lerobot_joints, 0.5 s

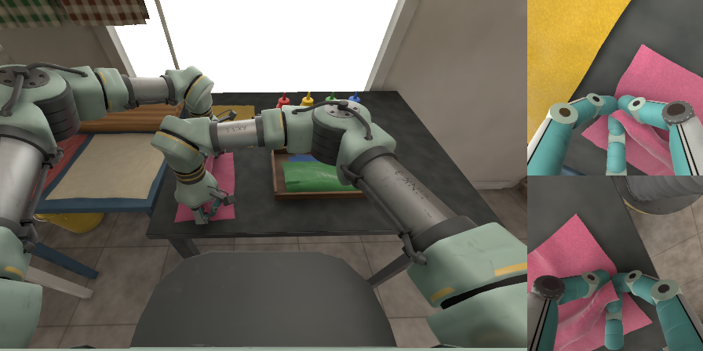R joints 85 -9 -94 86 -123 104 120, 382 150 14, -8 -1 -100, -54 84 4, 4, tips 0 -15 144, 5 1 143, -10 4 143. L joints 96 24 -113 74 -106 82 -90, 608 167 14, 8 1 -100, -43 -90 -4, 3, tips 0 12 144, 7 -2 144, -9 -3 144. Torso joints 281. Base. Head 0 50. Camera 103 0 511, 64 0 -77, 0 -100 0
{"right_j1.pos": 85.1, "right_j2.pos": -9.3, "right_j3.pos": -94.4, "right_j4.pos": 85.9, "right_j5.pos": -122.7, "right_j6.pos": 103.9, "right_j7.pos": 120.0, "right_grip.pos": 3, "right_thumb_x.pos": 0.0, "right_thumb_y.pos": -14.8, "right_thumb_z.pos": 144.4, "right_index_x.pos": 4.7, "right_index_y.pos": 1.0, "right_index_z.pos": 143.3, "right_middle_x.pos": -9.8, "right_middle_y.pos": 4.2, "right_middle_z.pos": 143.5, "left_j1.pos": 96.3, "left_j2.pos": 24.0, "left_j3.pos": -113.0, "left_j4.pos": 74.4, "left_j5.pos": -106.4, "left_j6.pos": 82.5, "left_j7.pos": -90.1, "left_grip.pos": 2, "left_thumb_x.pos": 0.0, "left_thumb_y.pos": 12.0, "left_thumb_z.pos": 144.1, "left_index_x.pos": 6.7, "left_index_y.pos": -1.6, "left_index_z.pos": 143.9, "left_middle_x.pos": -8.6, "left_middle_y.pos": -2.7, "left_middle_z.pos": 144.1, "t1.pos": 280.5, "forward.pos": 0.0, "left.pos": 0.0, "turn_left.pos": 0.0, "pan.pos": -0.1, "tilt.pos": 50.0}

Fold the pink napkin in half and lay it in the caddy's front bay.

{"right_j1.pos": 86.7, "right_j2.pos": -9.1, "right_j3.pos": -93.3, "right_j4.pos": 86.6, "right_j5.pos": -121.5, "right_j6.pos": 105.0, "right_j7.pos": 119.9, "right_grip.pos": 0, "right_thumb_x.pos": 0.0, "right_thumb_y.pos": -10.3, "right_thumb_z.pos": 142.8, "right_index_x.pos": -1.4, "right_index_y.pos": -1.0, "right_index_z.pos": 140.1, "right_middle_x.pos": -4.0, "right_middle_y.pos": 2.2, "right_middle_z.pos": 141.2, "left_j1.pos": 98.2, "left_j2.pos": 24.2, "left_j3.pos": -113.0, "left_j4.pos": 75.3, "left_j5.pos": -105.9, "left_j6.pos": 84.0, "left_j7.pos": -90.5, "left_grip.pos": 0, "left_thumb_x.pos": 0.0, "left_thumb_y.pos": 8.1, "left_thumb_z.pos": 142.4, "left_index_x.pos": -0.6, "left_index_y.pos": 0.0, "left_index_z.pos": 140.3, "left_middle_x.pos": -1.0, "left_middle_y.pos": -0.5, "left_middle_z.pos": 140.5, "t1.pos": 280.5, "forward.pos": -0.1, "left.pos": -0.1, "turn_left.pos": 0.0, "pan.pos": -0.1, "tilt.pos": 50.0}
